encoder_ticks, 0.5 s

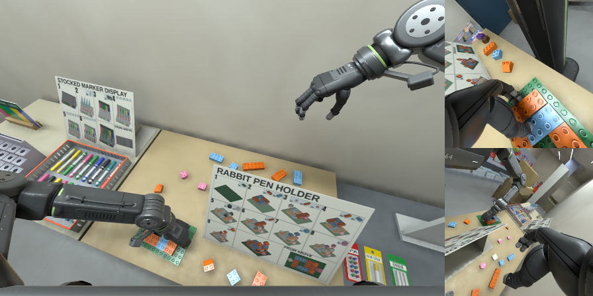R joints 112 66 -99 105 129 -73 -49, 450 -220 421, 0 1 -100, 7 100 1, 51, tips 13 7 105, 20 71 105, 6 71 105, -8 34 56, -18 33 50. L joints 63 51 -119 121 56 -45 -34, 265 161 33, 13 29 -95, 38 87 32, 40, tips 13 -13 104, 19 -65 105, 5 -66 105, -8 -33 55, -18 -32 50. Torso joints 819. Base. Head 0 52. Camera 129 -1 703, 62 0 -78, 0 -100 0
3322,2796,918,3243,3516,1223,1489,51,13,7,105,20,71,105,6,71,105,-8,34,56,-18,33,50,2768,2626,698,3423,2689,1535,1664,40,13,-13,104,19,-65,105,5,-66,105,-8,-33,55,-18,-32,50,819,0,0,2048,2048,2635

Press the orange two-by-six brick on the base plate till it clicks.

3322,2796,918,3243,3516,1223,1489,51,13,8,105,20,71,105,6,71,105,-8,34,55,-18,33,50,2772,2635,696,3420,2700,1540,1648,40,13,-12,104,19,-65,105,5,-66,105,-8,-33,55,-18,-32,49,819,0,0,2048,2050,2637
